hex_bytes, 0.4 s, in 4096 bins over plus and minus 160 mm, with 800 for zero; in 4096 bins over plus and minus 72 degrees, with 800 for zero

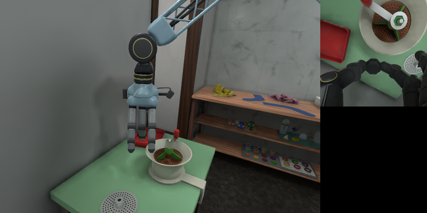R -44 279 523, 2 100 0, 6 0 -100, 25, tips 0 -26 175, 30 95 176, 0 22 177, -30 95 176. Base. Camera 1216, 2 33 94, 100 -6 0

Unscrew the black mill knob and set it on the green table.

654776AFA7FF7FEBF4EEE800800800800800800800800800800800800800800800
